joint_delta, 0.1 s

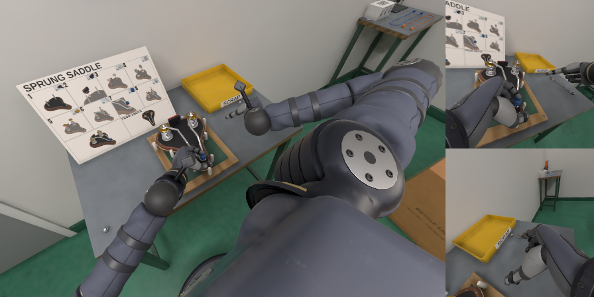R joints 107 101 -143 132 2 -77 171, 398 -510 933, 74 -7 -67, -10 -100 1, 64, tips 15 -8 124, 15 100 126, 6 43 74, -10 40 67, -21 39 61. L joints 33 0 -75 99 9 -48 88, 360 -281 906, -21 -75 -62, -95 30 -5, 19, tips 15 -23 125, 14 -71 125, 7 -44 74, -10 -41 66, -21 -39 60. Torso joints 714. Base. Head -50 53. Camera 95 -55 1417, 38 -46 -80, -77 -64 0

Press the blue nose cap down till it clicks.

R427491571537502526450485t500512500i500490500m500500500r500500500l500500499 L508513515544514434511501t500499500i494501500m500500500l500500500 B500500500 E501500
